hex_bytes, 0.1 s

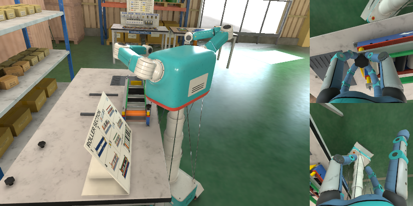R 287 518 1640, -1 100 0, 64 1 -77, 32, tips 0 -23 123, 92 0 112, 0 23 123, -94 0 111. L -39 601 1486, 0 100 0, 60 0 -80, 27, tips 0 21 123, 20 0 122, 0 -20 122, -21 0 122. Base. Camera 1586, 3 49 87, 100 -6 0

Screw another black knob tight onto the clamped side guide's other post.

800800800800800800BE7800800800800800800800800800800800800800800800800800800E688008668338807F384D80D78084D7737F385A800800800
